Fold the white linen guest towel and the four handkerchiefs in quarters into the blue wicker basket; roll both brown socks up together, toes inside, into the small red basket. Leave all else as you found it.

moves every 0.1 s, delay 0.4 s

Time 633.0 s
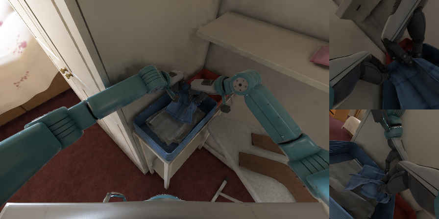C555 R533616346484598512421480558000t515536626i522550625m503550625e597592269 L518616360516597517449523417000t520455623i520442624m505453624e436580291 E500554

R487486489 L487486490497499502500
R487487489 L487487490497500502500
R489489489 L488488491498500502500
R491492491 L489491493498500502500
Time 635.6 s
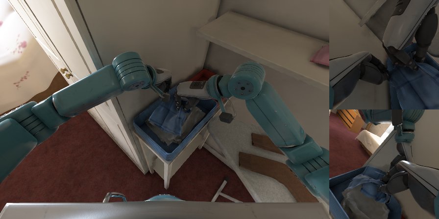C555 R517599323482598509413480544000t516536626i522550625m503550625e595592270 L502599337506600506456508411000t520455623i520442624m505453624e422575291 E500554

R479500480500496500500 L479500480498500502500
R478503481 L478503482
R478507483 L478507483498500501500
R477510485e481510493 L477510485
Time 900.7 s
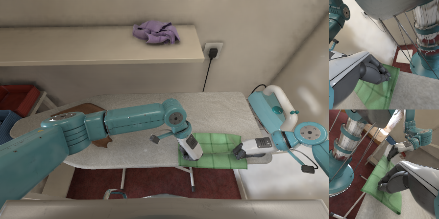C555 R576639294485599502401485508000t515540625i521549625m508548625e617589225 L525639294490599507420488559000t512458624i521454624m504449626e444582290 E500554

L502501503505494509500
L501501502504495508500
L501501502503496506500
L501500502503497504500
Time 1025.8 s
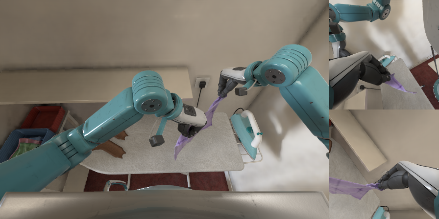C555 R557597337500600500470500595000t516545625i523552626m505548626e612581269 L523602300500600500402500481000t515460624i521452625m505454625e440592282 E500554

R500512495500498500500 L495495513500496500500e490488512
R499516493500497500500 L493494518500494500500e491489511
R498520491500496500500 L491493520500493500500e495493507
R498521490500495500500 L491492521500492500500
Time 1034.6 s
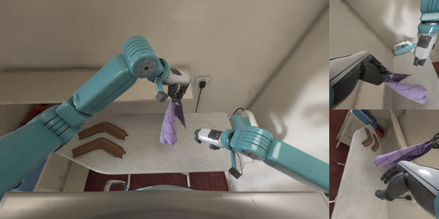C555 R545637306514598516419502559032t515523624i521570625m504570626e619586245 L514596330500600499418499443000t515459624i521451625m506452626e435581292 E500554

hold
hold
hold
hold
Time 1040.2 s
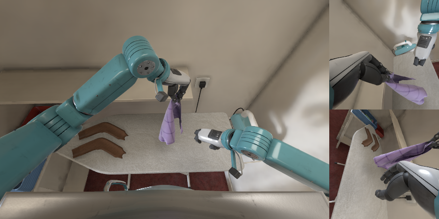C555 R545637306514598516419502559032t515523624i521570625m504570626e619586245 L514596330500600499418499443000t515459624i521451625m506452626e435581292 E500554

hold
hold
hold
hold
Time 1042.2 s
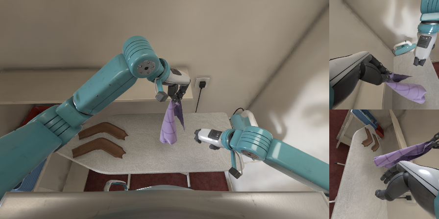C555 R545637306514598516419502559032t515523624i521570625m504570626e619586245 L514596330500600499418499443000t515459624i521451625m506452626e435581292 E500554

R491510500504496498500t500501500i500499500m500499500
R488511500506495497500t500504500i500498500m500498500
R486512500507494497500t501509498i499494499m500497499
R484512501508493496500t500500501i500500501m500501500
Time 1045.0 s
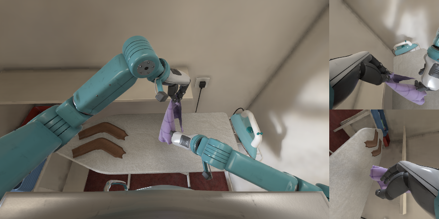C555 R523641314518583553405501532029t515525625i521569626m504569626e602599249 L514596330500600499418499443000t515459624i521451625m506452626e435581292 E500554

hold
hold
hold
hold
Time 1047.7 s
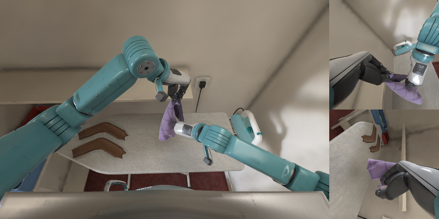C555 R526642325518583553405500532029t515525625i521569626m504569626e602596256 L514596330500600499418499443000t515459624i521451625m506452626e435580292 E500554

Rt500506500i500494500m500494500
hold
Rt500505500i500494500m500494500
Rt500505500i500494500m500494500
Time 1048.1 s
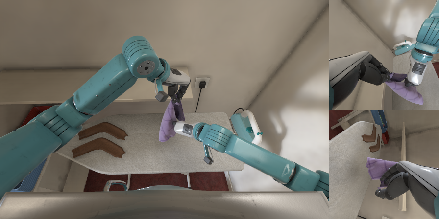C555 R527642326518583553405500532029t515525625i521569626m504569626e602596256 L514596330500600499418499443000t515459624i521451625m506452626e435581292 E500554

Rt500505500i500494500m500494500
Rt500505500i500494500m500494500
Rt500505500i500494500m500494500
Rt500505500i500494500m500494500
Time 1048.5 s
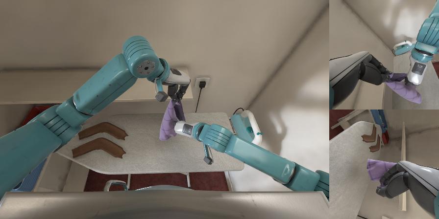C555 R527642326518583553405500532019t515530625i521564626m504564626e602596256 L514596330500600499418499443000t515459624i521451625m506452626e435581292 E500554

Rt500505499i500493499m500494499
Rt500506500i500493499m500494500
Rt500506500i500494499m500494500
hold
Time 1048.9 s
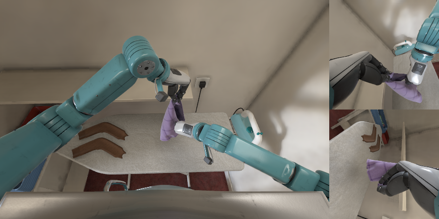C555 R527642326518583553405500532005t516536625i521556626m504556626e602596256 L514596330500600499418499443000t515459624i521451625m506452626e435581292 E500554

Rt501514495i499490496m500495497
Rt502526489i497483492m501491494
Rt504537482i496477488m501487492
hold
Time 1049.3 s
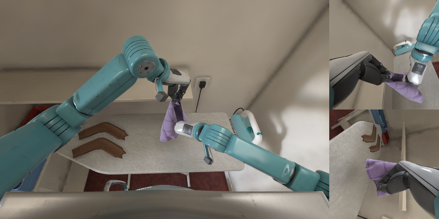C555 R527642326518583553405500532000t516538625i522552626m504551626e602596256 L514596330500600499418499443000t515459624i521451625m506452626e435581292 E500554

Ri495479489
hold
hold
hold
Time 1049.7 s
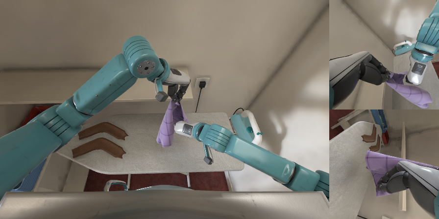C555 R526642326518583553405500532000t516539625i523549625m505548626e602596256 L514596330500600499418499443000t515459624i521451625m506452626e435581292 E500554

hold
hold
hold
hold
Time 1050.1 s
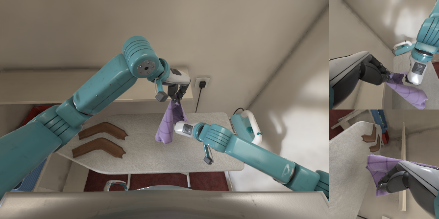C555 R527642326518583553405500532000t516541625i522549625m504547625e602596256 L514596330500600499418499443000t515459624i521451625m506452626e435581292 E500554

hold
hold
hold
hold
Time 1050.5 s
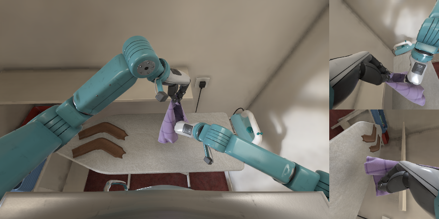C555 R527642326518583553405500532000t516541625i522549625m504547625e602596256 L514596330500600499418499443000t515459624i521451625m506452626e435581292 E500554

hold
hold
hold
hold
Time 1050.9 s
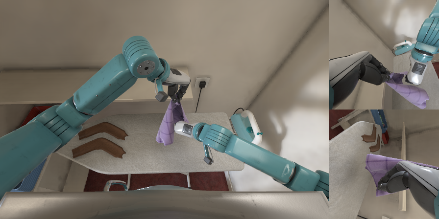C555 R527642326518583553405500532000t516541625i522549625m504547625e602596256 L514596330500600499418499443000t515459624i521451625m506452626e435581292 E500554

hold
hold
hold
hold
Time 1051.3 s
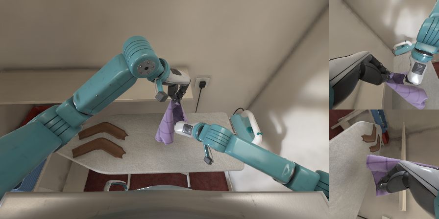C555 R526642326518583553405500532000t516541625i522549625m504547625e602596256 L514596330500600499418499443000t515459624i521451625m506452626e435581292 E500554

hold
hold
hold
hold
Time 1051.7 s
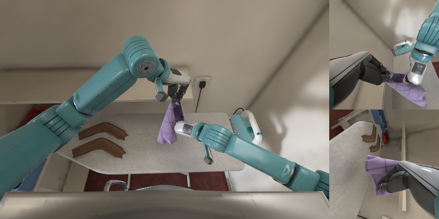C555 R527642326518583553405500532000t516541625i522549625m504547625e602596256 L514596330500600499418499443000t515459624i521451625m506452626e435581292 E500554

hold
hold
hold
hold
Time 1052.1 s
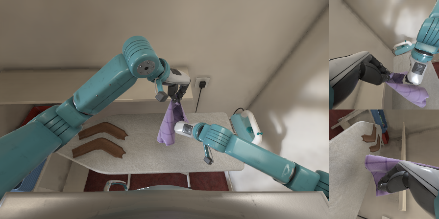C555 R527642326518583553405500532000t516541625i522549625m504547625e602596256 L514596330500600499418499443000t515459624i521451625m506452626e435581292 E500554

R504498499499499500500 L501500499500501500500
R508496498498499500500 L502500498500503499500
R513493497497498501500 L503500497500506499500
R517491496496497501500 L503500496500507500500
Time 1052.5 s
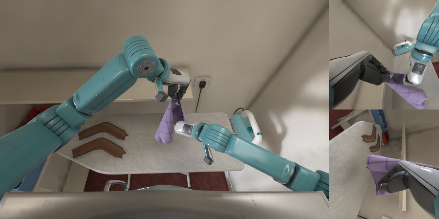C555 R527642326518583553405500532000t516541625i522549625m504547625e602596256 L514596330500600499418499443000t515459624i521451625m506452626e435581292 E500554

R521488495494497502500 L504500495500509500500
R523486494493496502500 L505501494500510500500
R524485493493496502500 L505501493500511500500
R524484493494496501500 L506501493500511500500
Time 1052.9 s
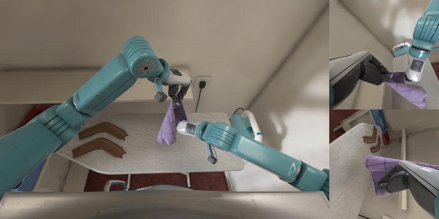C555 R530640325517584551405500530000t516541625i522549625m504547625e606593256 L515596329500600499415500447000t515459624i521451625m506452626e435581292 E500554

R523484493494496501500 L506501492500511500500
R523485493493496502500 L506501491500510500500
R522485493493496502500 L506501491500510499500
R522484493493496501500 L506501491500511499500
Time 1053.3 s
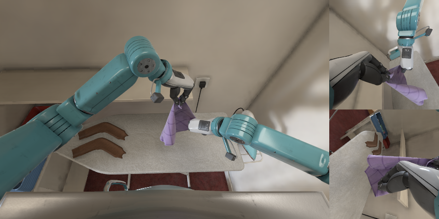C555 R538635322512588545403500525000t516541625i522549625m504547625e617583257 L517596327500600499409500458000t515459624i521451625m506452626e436580293 E500554

R521483492493496502500 L506501490500511500500
R520483492493496502500 L507501490500511500500
R520483491492495503500 L507501490500512500500
R520483491492494504500 L507502489500513500500
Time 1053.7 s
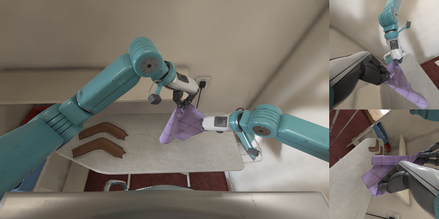C555 R549628318507593536402500519000t515541625i522549625m504547625e626571256 L520597323501600500403500475000t515459624i521451625m506452626e437580293 E500554

R520482492493494504500 L507502488500513500500
R519482492493494504500 L508502487500513500500
R519482490492494504500 L508502487500513500500
R518481490492494504500 L508502486500513500500
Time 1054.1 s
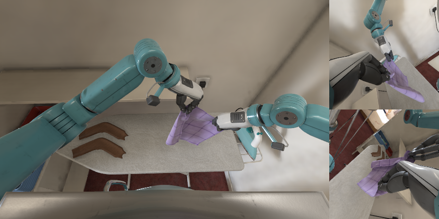C555 R557621315503596528401500513000t515541625i522549625m504547626e633560254 L522597319501600500401501490000t515459624i521451625m506452626e439579294 E500554

R517480490492494504500 L508502485500513500500
R517480490492494504500 L508502485500513500500
R515482491493494504500 L507502486500511500500
R513484492494495503500 L507502487500510500500
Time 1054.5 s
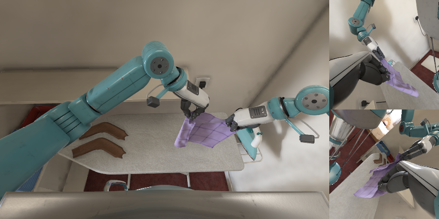C555 R566612310495598516400494504000t515541625i522549625m504548626e636552250 L526598313501600500401501512000t515459624i521451625m506452626e442579294 E500554

R510488494495497502500 L505501490500508500500
R506492496497498502500 L503501494499505500500
R503496498498499501500 L502501497
L501500499500501500500
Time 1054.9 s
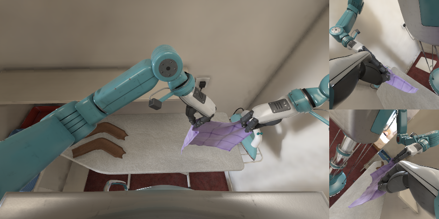C555 R573604305488599505401488496000t515541625i522549625m504548626e638547247 L529599306501600500405501530000t515459624i521451625m506452626e446578294 E500554

L500500500
hold
hold
hold
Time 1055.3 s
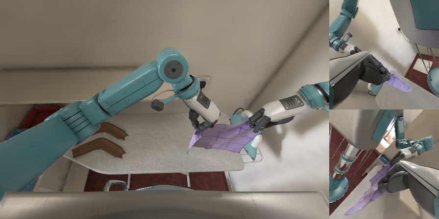C555 R576600303485599500401485493000t515541625i522549625m504548626e638545246 L531600303501600499408501538000t515459624i521451625m506452626e448578294 E500554

hold
hold
hold
hold
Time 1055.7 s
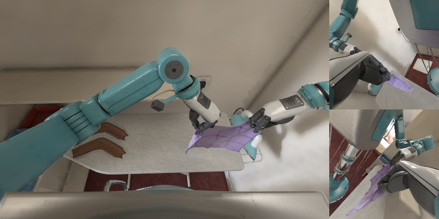C555 R576600303485599499401485493000t515541625i522549625m504548626e638545246 L531600303501600500408501538000t515459624i521451625m506452626e448578294 E500554

hold
hold
hold
hold
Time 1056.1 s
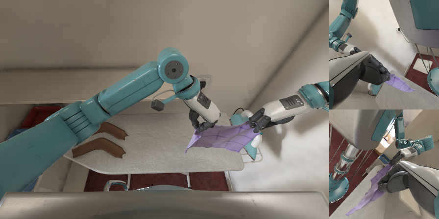C555 R576600303485599499401485493000t515541625i522549625m504548626e638545246 L531600303501600500408501538000t515459624i521451625m506452626e448578294 E500554

hold
hold
hold
hold
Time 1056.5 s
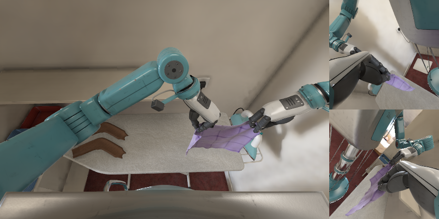C555 R576600303485599499401485493000t515541625i522549625m504548626e638545246 L531600303501600500408501538000t515459624i521451625m506452626e448578294 E500554

hold
hold
hold
hold
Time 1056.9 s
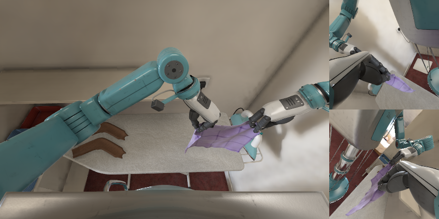C555 R576600303485599499401485493000t515541625i522549625m504548626e638545246 L531600303501600500408501538000t515459624i521451625m506452626e448578294 E500554

hold
hold
R500500499 L500500499
R500499497 L500499497500502500500
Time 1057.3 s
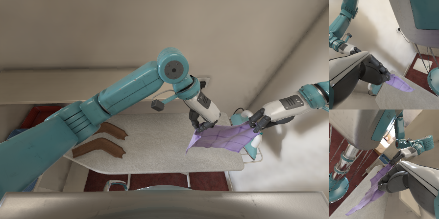C555 R576600303485599499401485493000t515541625i522549625m504548626e638545246 L531600303501600500408501538000t515459624i521451625m506452626e448578294 E500554

R501498494 L499498494500505500500
R501497490500501501500 L499496490500508500500
R501495487 L499495487500510500500
R502494484500501501500 L498494484500512500500
R502494482500501502500 L498493482500514500500
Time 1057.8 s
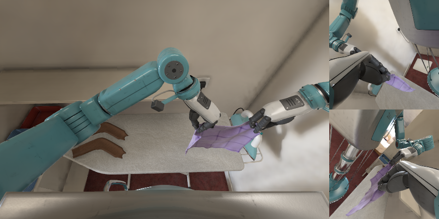C555 R576600303485599499401485493000t515541625i522549625m504548626e638544246 L531600303501600500408501539000t515459624i521451625m506452626e448578294 E500554

R502494481499501502500 L498493482500514501500
R502493482499502502500 L498494482500514501500
R502494484 L498494484500513500500e503492504
R501495486500501502500 L498495486500511500500e500489507
